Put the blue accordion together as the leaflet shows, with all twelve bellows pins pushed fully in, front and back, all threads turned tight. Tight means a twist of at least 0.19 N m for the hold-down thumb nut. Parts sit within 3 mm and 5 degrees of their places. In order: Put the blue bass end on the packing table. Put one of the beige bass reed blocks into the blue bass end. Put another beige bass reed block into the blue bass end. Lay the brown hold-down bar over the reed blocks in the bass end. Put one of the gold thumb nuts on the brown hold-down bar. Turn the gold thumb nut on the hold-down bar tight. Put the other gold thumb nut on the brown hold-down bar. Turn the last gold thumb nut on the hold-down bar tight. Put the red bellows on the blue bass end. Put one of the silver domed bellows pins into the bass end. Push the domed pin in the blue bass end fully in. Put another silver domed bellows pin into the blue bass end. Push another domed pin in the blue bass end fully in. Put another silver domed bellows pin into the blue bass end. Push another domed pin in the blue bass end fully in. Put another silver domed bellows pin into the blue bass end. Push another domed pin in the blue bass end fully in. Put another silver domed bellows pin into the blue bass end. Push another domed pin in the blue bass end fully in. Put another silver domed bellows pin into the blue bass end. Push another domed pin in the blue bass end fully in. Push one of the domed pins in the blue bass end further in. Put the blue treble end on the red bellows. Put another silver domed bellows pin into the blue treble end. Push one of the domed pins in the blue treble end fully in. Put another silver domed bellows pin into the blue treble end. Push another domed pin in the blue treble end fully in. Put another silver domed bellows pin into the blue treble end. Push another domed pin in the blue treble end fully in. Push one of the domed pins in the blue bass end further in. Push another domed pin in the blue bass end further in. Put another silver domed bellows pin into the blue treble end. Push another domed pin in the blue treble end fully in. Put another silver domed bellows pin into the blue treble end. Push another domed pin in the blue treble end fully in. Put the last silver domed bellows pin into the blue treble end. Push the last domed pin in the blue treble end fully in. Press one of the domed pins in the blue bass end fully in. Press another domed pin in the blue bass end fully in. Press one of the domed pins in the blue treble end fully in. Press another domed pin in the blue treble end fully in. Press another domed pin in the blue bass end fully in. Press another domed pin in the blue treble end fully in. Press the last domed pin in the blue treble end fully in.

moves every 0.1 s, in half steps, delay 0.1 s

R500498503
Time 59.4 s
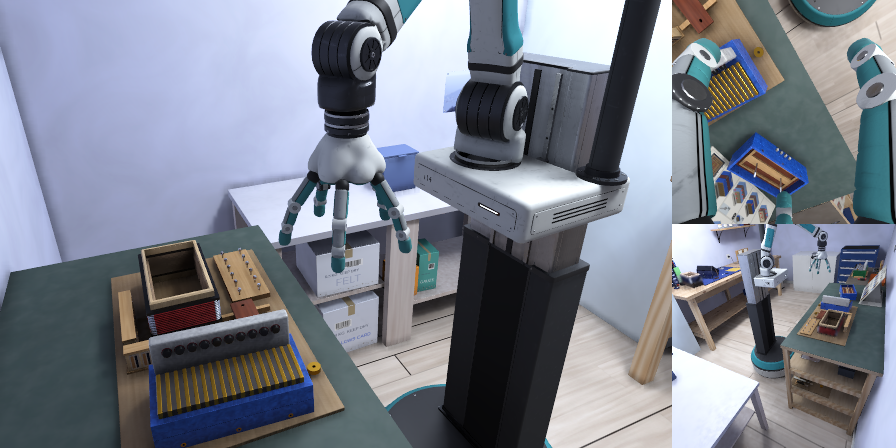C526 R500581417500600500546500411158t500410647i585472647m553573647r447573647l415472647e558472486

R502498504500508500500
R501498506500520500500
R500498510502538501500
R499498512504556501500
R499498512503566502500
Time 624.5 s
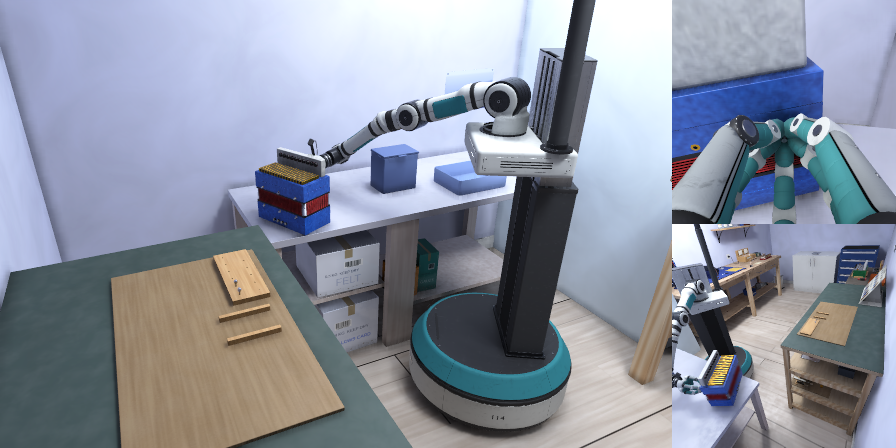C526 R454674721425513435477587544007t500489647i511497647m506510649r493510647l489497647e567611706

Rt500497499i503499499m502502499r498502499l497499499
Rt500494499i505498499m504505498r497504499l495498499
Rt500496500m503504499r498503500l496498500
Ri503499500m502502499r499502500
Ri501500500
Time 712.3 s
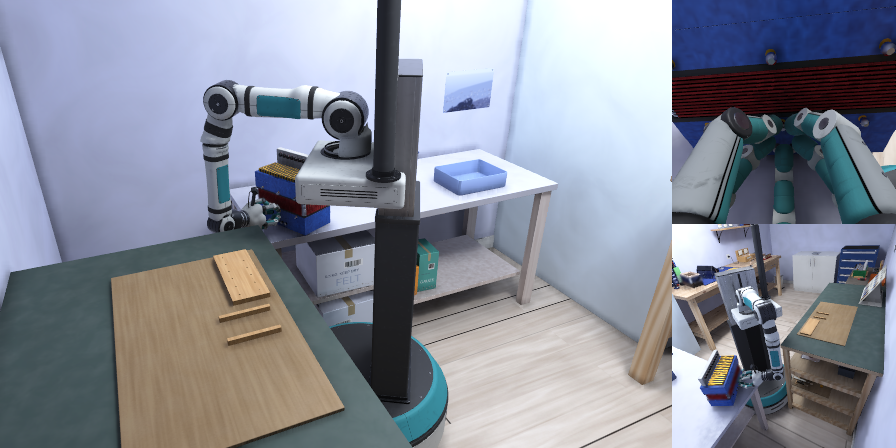C526 R437690673559522577528584454016t500484647i515495647m509513647r491513646l485495647e417576620

R498500520499498502500
R507500515
R509498511
R509498509
hold
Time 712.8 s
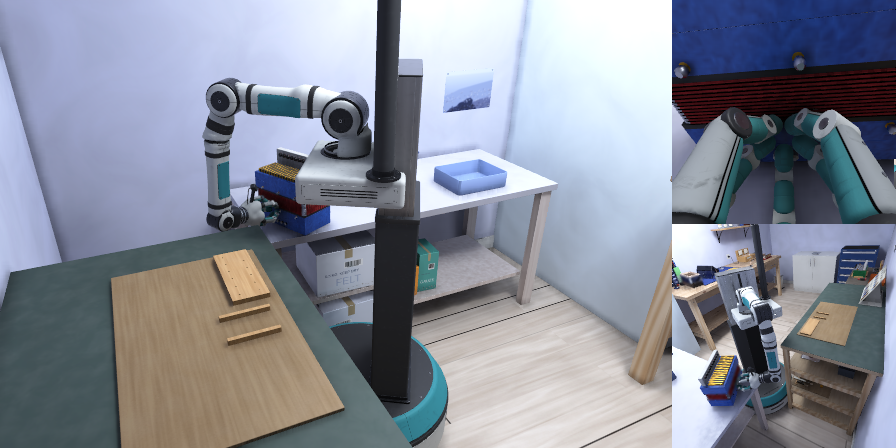C526 R438690676559523578528584454015t500484647i515495647m509512646r491513646l485495647e418576623

hold
hold
R497500493m501502501
R487500491
R463498508499496502500
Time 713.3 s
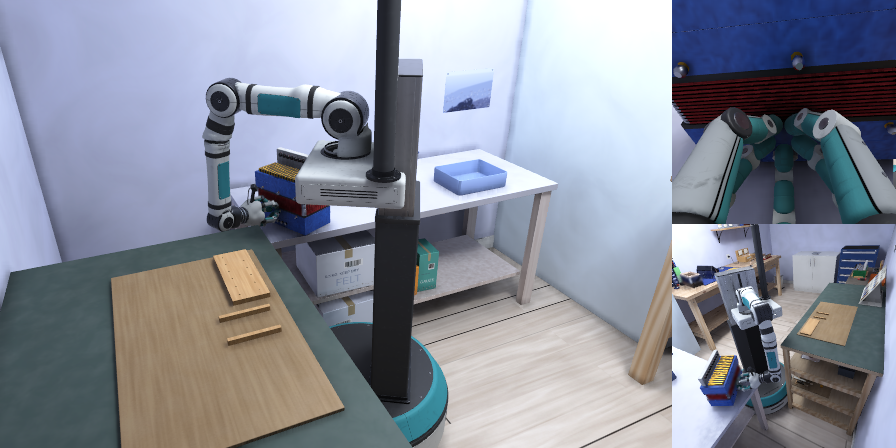C526 R437691675559523578528584454016t500484647i515495647m509513646r491513646l485495647e418576622

R442498533498494503500
R434498549496492502500
R439500552496492502500m500499500
R457498543499492502500
R478498531499496502500
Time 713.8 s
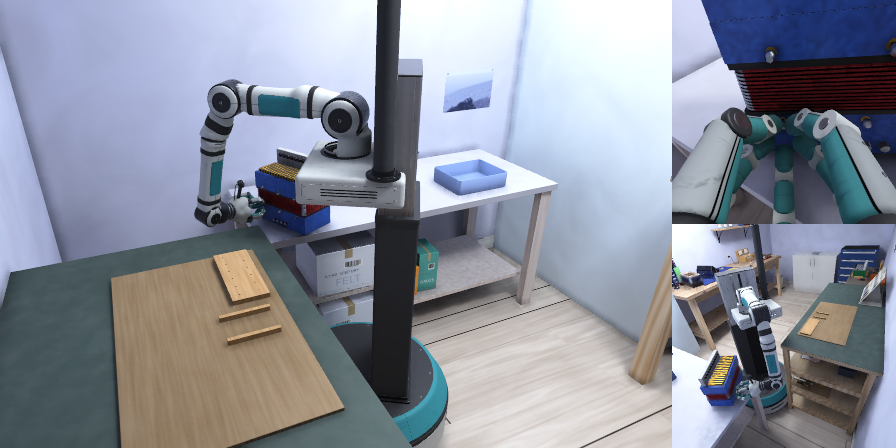C526 R421691686553525581530584454016t500484647i515495647m510513647r491513646l485495647e419578627

R496498519
R507498515
R510500510
R509500509
Rm500501500
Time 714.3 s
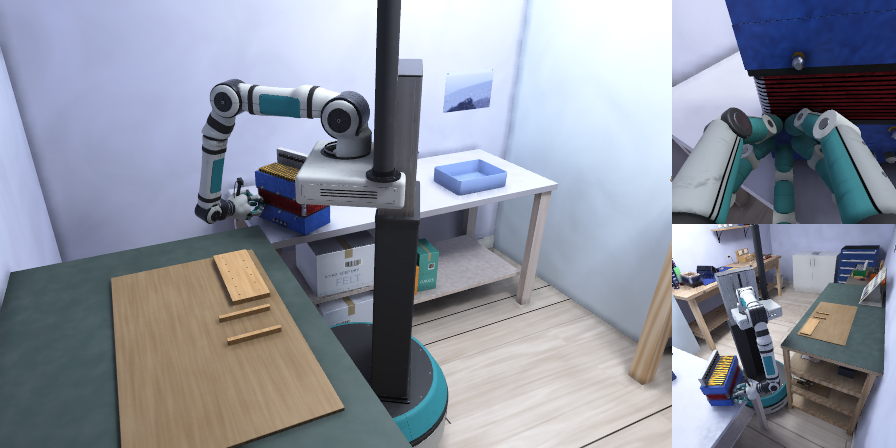C526 R422691690553526581530584454014t500484647i515495647m509511646r491513646l485495647e420578629

hold
Rm501503502
Rm502504502
hold
R498498496m502505503
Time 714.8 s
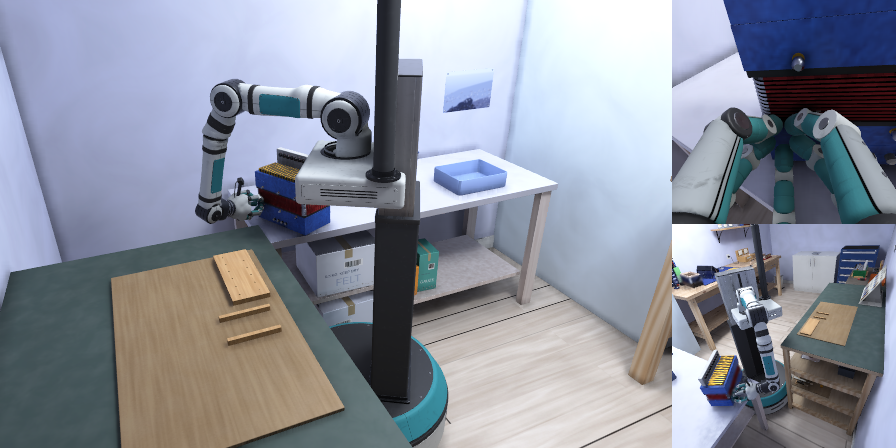C526 R422691690553526581530584454014t500484647i515495647m508511645r491513646l485495647e420578629

R494498488m503505503
R490476486
R491448489499498502500m501500500
R495426494m499498499
R501422498499500502500
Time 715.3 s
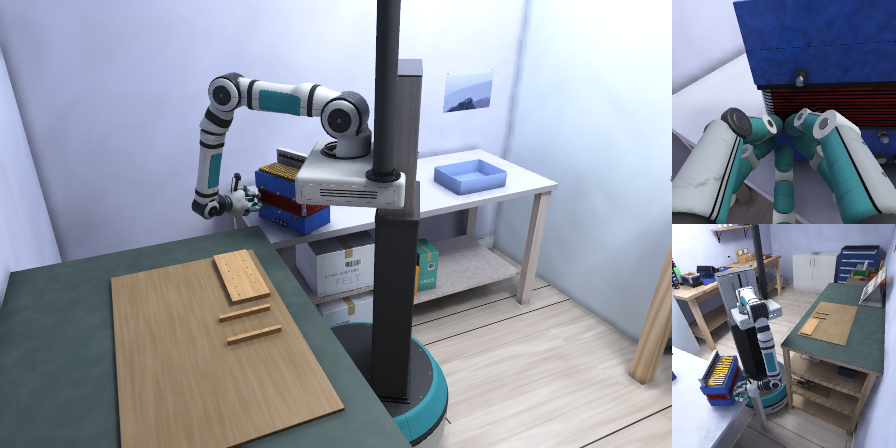C526 R420681687552527581529584454017t500484647i515495647m511515648r491513646l485495647e420569627

R503436502
R505460506
R509480509
R511492513
R512498511
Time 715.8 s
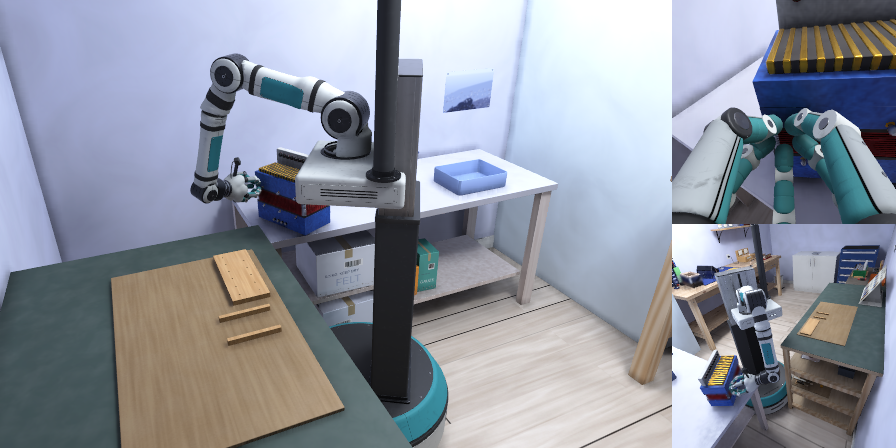C526 R421672689552527581529583453016t500484647i515495647m510513647r491513646l485495647e423560627

R509500509
R505500506
R505500503
Rm502503501
Rm503503502
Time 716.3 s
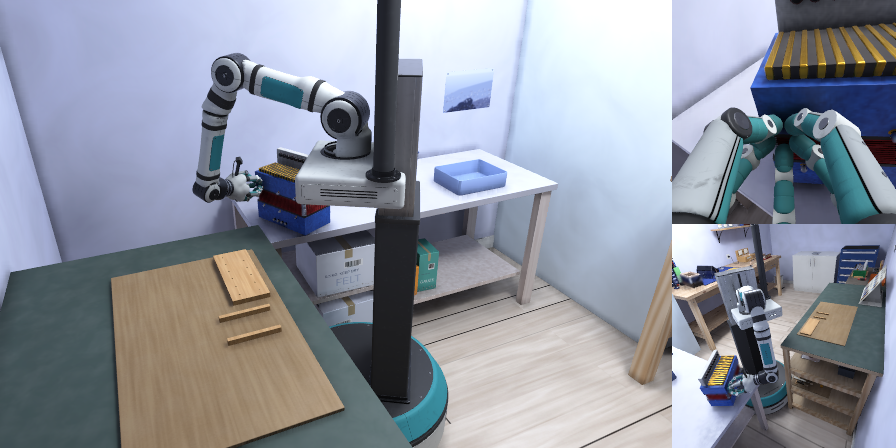C526 R422672690552527581529583453014t500484647i515495647m508511645r491513646l485495647e423559628

Rm503504502
R500500497
R494500491m504505503
R510500473500502500500
R536498452501506498500m501501501
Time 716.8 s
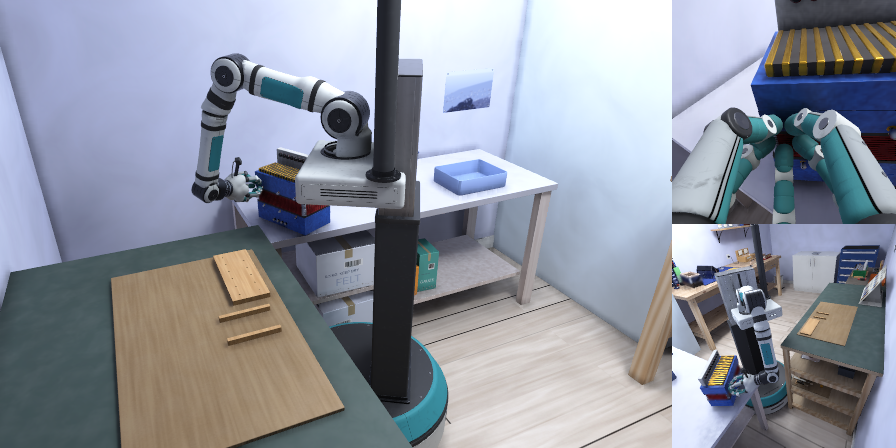C526 R422672687553527581529583453017t500484647i515495647m511515647r491513646l485495647e422559627

R556498442502508497500m499499499
R565500443504508498500m499498499
R556500459503508500500m499498499
R539498476501506498500
R525498496
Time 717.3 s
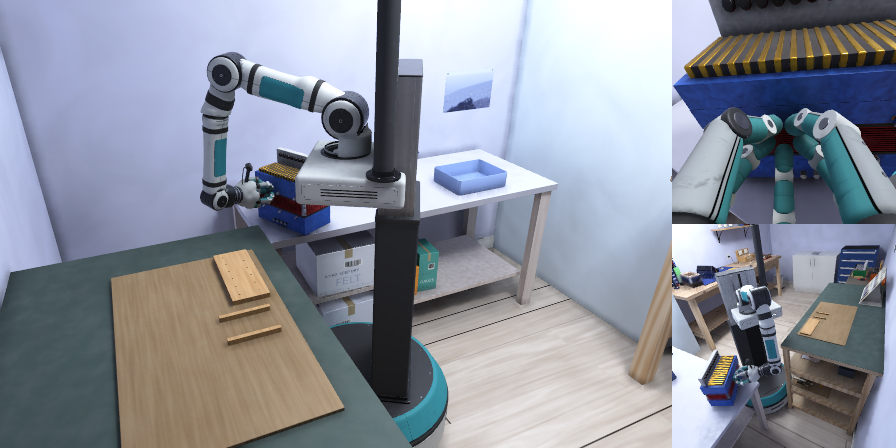C526 R435672675558524578527584453016t500484647i515495647m510513647r491513646l485495647e422557621

R517500507
R511500513
R507500510
R505500506
R505498503m501502501
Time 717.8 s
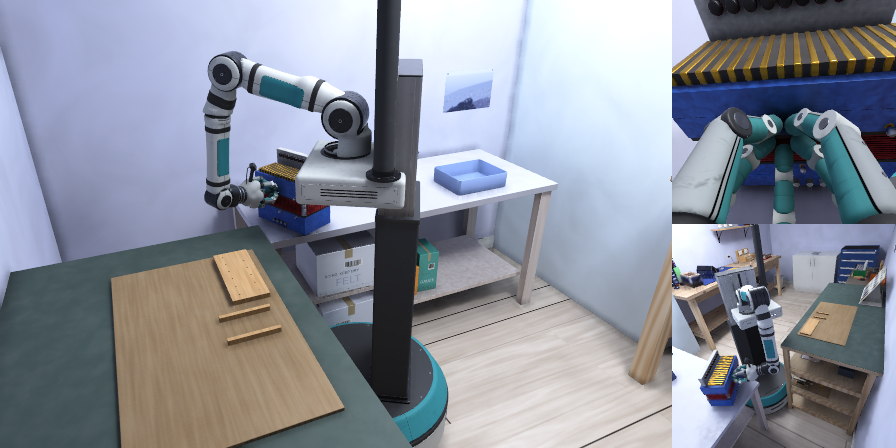C526 R438672676558524578527584453014t500484647i515495647m508511645r491513646l485495647e422557623

Rm501503502
Rm502503502
Rm503503502
R502500501m503504503
R496500495
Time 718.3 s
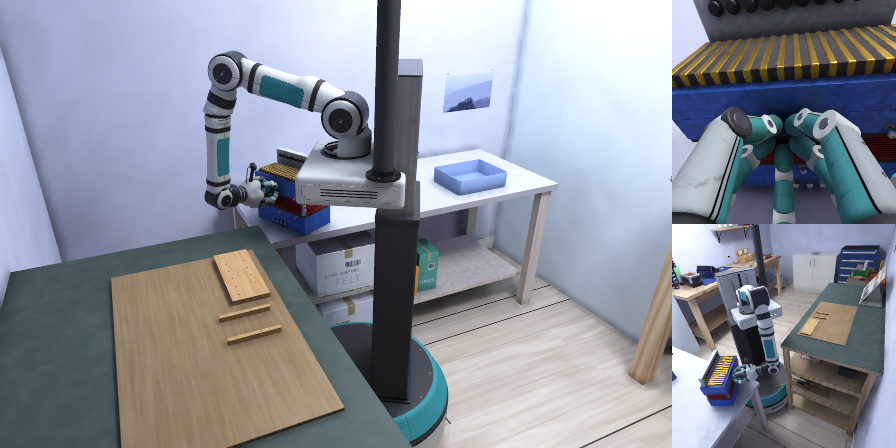C526 R438672676558524577527584453014t500484647i515495647m508511645r491513646l485495647e422557623

R499500484m504504503
R521500463504504498500m503504502
R545500446505508496500m501501500
R560500440506508495500m499499499
R563500446506508495500m498498499
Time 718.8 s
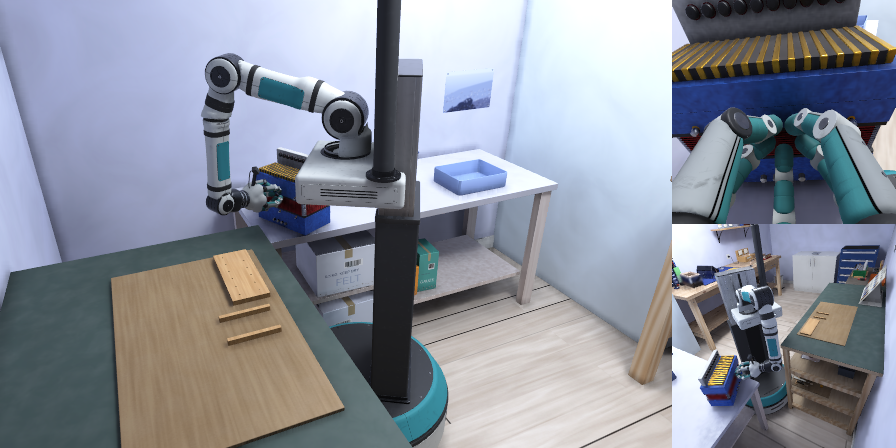C526 R445672666562520576528585455018t500484647i515495647m511515648r491513646l485495647e420559616

R552500465505506496500
R535500485m499499499
R520500502
R513500509500502500500
R509500511
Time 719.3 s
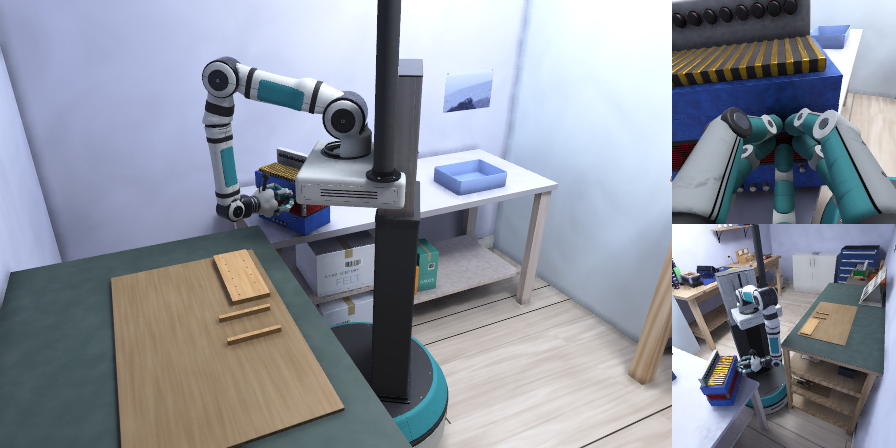C526 R453672661564517575528585456016t500484647i515495647m509513647r491513646l485495647e419560613

R507500510
R505498506
hold
hold
Rm501501502
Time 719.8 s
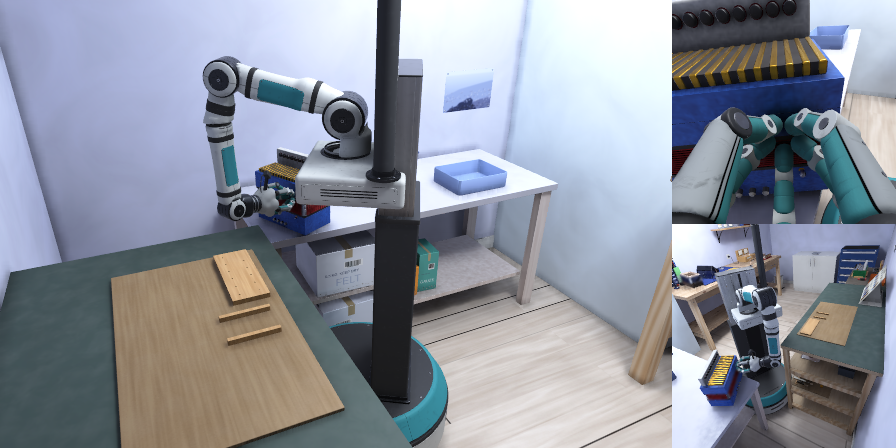C526 R454672662565517574528585456015t500484647i515495647m508512645r491513646l485495647e420560615

R503500502m502501502
R498500499
R493500490
R481506482499496502500m502503502
R475512477499492502500m500501500
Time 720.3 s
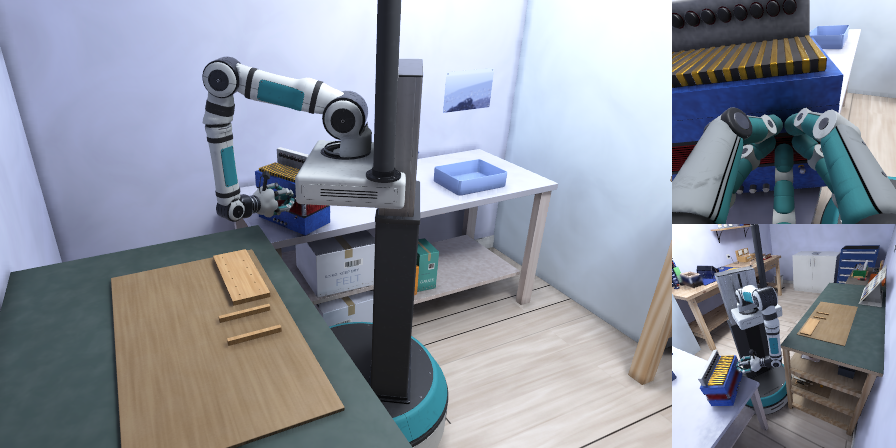C526 R453672661564517575528585456016t500484647i515495647m510513647r491513646l485495647e419560614

R477514481497490500500
R482514487497490500500m499499499
R489508495
hold
hold
